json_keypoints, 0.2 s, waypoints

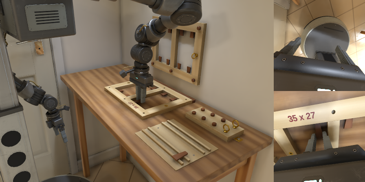R 405 -183 819, -1 0 -100, 4 100 0, 21. L 139 172 540, 11 -15 -98, 0 -99 15, 110. Base. Camera -198 -891 1270, 58 71 -41, 77 -63 0
{"right": {"points": [405.7, -183.2, 938.9, 404.0, -203.4, 818.8, 405.5, -162.1, 819.0]}, "left": {"points": [126.4, 189.6, 658.2, 139.3, 107.9, 549.7, 139.6, 236.5, 530.7]}, "base": [0.0, 0.0, 0.000]}

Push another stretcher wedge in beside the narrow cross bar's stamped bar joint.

{"right": {"points": [392.3, -182.3, 938.8, 390.6, -202.1, 818.7, 392.0, -161.9, 818.8]}, "left": {"points": [126.4, 189.6, 658.3, 139.2, 107.8, 549.8, 139.5, 236.4, 530.8]}, "base": [-0.1, 0.0, 0.000]}
